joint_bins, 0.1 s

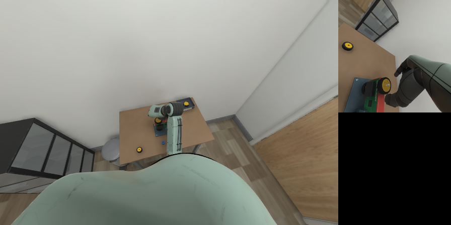R joints -25 9 124 33 -101 -66, 458 296 187, 33 9 -94, -17 99 3, 41, tips 20 15 149, 19 98 150, 8 52 89, -13 49 80. Torso joints 634. Base. Head 26 54. Camera 96 32 854, 53 26 -81, 44 -90 0

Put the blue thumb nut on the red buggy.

128 128 128 128 128 128 92 128 128 128 128 128 128 128 128 128 128 128 128 128 128 128 128 128 128
